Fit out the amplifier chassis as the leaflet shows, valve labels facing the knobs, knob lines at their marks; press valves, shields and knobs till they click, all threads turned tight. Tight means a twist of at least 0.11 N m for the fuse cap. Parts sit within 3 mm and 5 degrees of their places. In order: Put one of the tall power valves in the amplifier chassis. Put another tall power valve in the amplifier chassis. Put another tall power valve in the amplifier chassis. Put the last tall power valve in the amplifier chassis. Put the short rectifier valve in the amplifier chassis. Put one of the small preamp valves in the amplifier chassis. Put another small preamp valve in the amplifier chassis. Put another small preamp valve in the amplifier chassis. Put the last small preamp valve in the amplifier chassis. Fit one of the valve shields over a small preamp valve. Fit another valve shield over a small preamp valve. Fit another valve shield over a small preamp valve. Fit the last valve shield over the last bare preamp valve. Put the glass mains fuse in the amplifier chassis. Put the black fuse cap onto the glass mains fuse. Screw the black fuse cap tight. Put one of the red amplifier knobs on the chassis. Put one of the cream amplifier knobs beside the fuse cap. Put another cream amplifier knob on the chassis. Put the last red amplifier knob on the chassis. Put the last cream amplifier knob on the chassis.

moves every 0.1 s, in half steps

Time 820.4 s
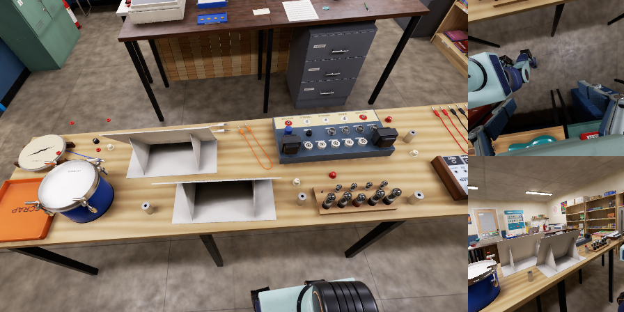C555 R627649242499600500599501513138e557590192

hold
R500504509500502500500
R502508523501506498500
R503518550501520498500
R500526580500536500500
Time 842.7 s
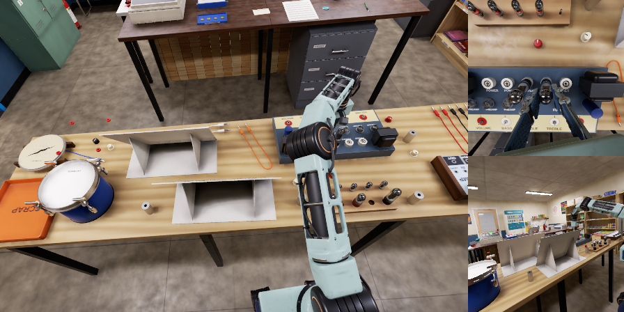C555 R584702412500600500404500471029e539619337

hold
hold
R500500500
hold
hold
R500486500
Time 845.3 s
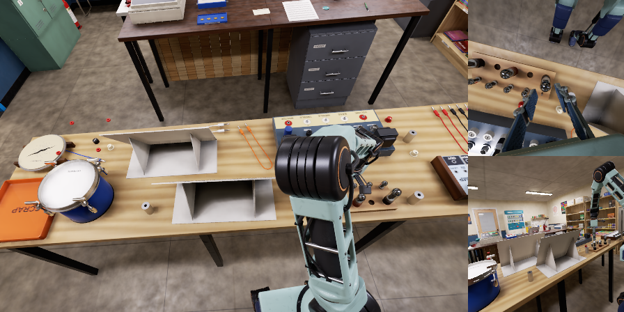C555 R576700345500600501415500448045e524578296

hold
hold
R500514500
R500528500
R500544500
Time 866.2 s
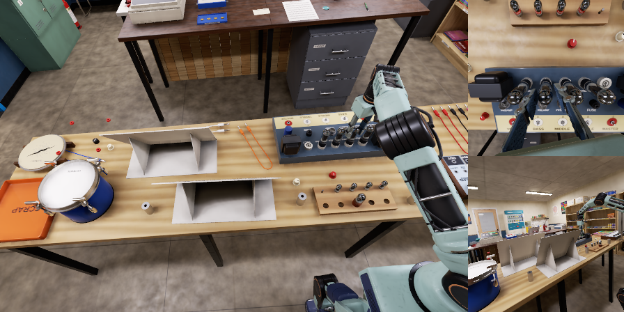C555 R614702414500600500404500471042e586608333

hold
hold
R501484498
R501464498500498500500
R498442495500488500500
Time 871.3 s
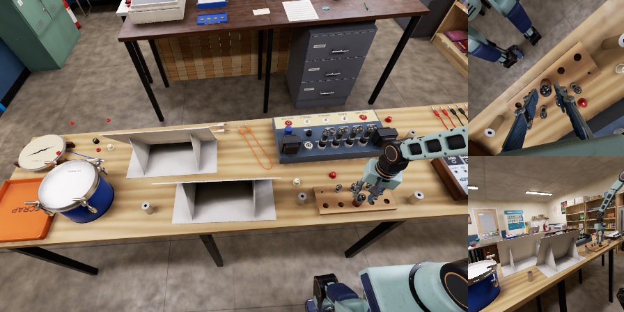C555 R607714346500600500408500539042e617570299

R500534500
R500516500
hold
R500500500
R500500500500500500478
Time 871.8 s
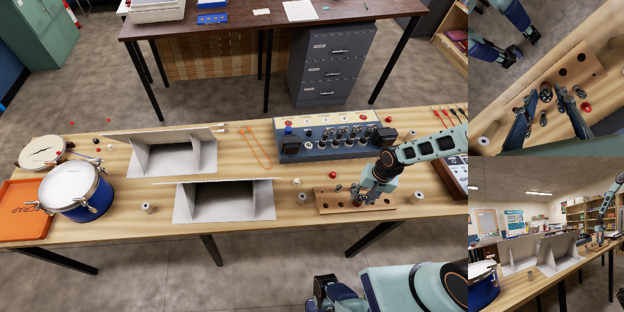C555 R607719346500600500408500539042e616572303

hold
hold
hold
hold
hold
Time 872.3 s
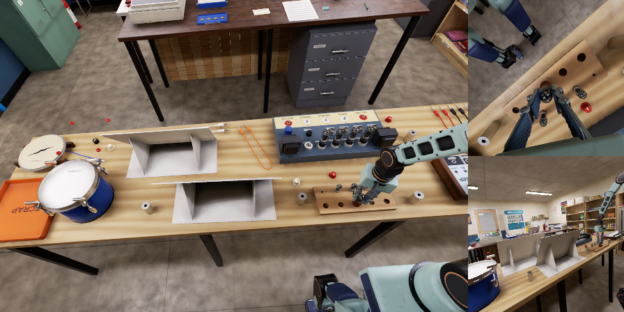C555 R607719346500600500408500539027e616572303

hold
R500500500500500500490
hold
hold
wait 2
R500484500
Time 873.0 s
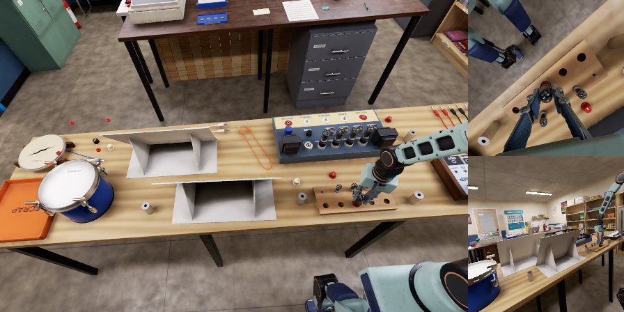C555 R607719346500600500408500539027e616572303

R497462501
R487436509500498500500
R473420525500496500500
R458426546498494499500
R444446566498492499500
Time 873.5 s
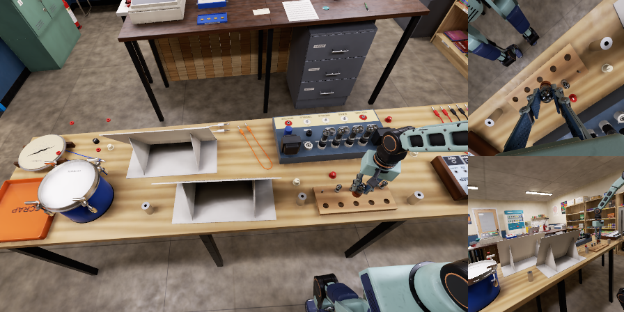C555 R602703351500600500407500537027e618568293

R438468583498492499500
R439486591500492500500
R442496594502494501500
R444500598502494501500
R447502597502494501500e465544568
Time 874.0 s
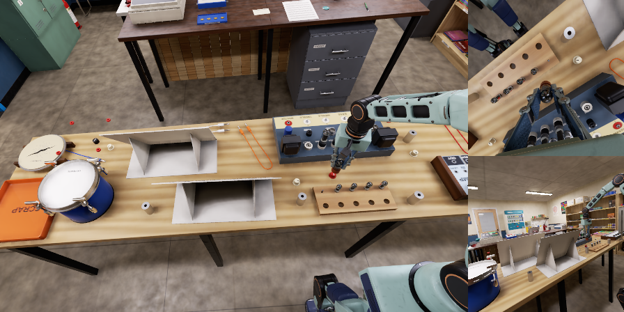C555 R586698375501600499405501530027e611576310

R448502599502494501500
R451498598504494502500
R453496599504494502500
R455496598
R461502590503496499500
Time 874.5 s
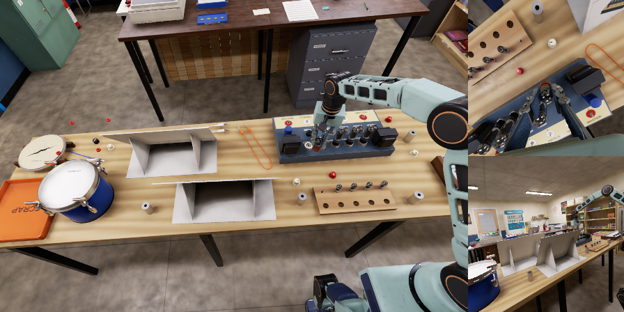C555 R573698402500600499403501525027e603592328

R475512566503496499500
R488520539
R497514516504498502500
hold
hold
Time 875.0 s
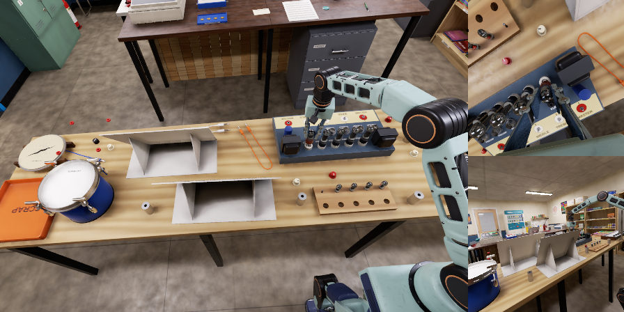C555 R569701412500600500403500523027e600601335

hold
hold
R500504496
R502508492
R501506494
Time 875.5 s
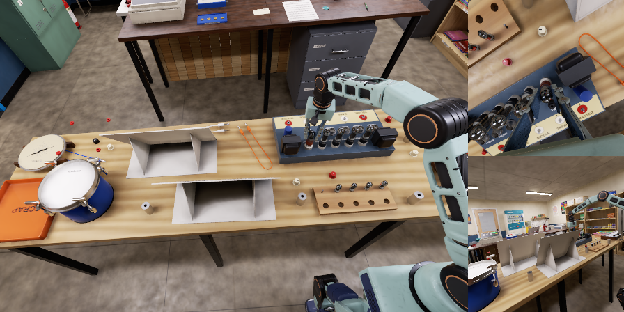C555 R569702411500600500403500523027e600601335

hold
hold
R501502498
hold
R500504500
R500508500
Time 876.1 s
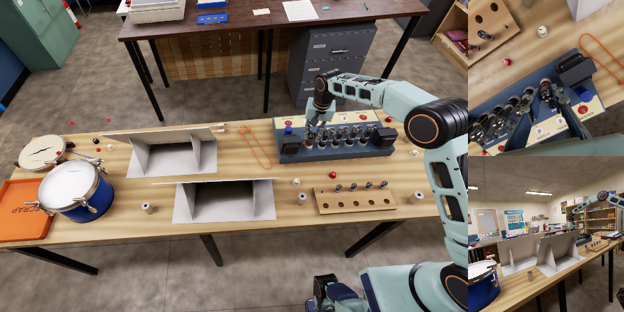C555 R570702411500600500403500523027e600600335

R500512500
R500512500
R500510500
R500510500
R500510500
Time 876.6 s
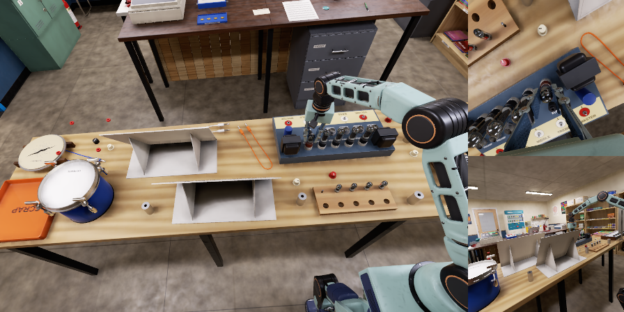C555 R570705411500600500403500523027e600602336

R500512500
R500514500
R500518500
R500522500498500499500
R500528500
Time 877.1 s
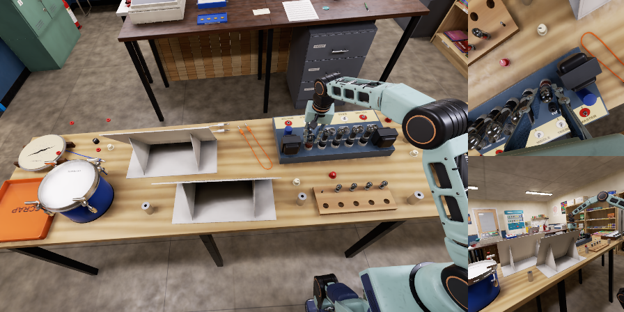C555 R570706411500600500403500523027e600602336

R500532500
R500536500
R498540499
R499504502
hold
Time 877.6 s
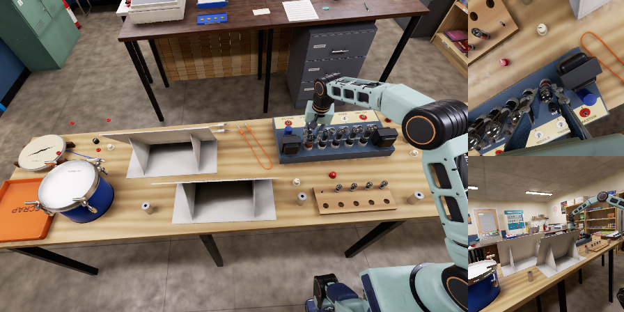C555 R570706411500600500403500523027e600602336

hold
hold
R499504502500500500500
hold
R500500500
hold
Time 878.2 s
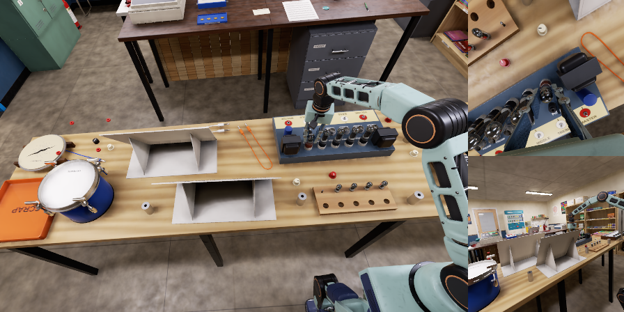C555 R570706411500600500403500523027e600602336

hold
hold
R499500502500500500514
hold
R500502500
hold
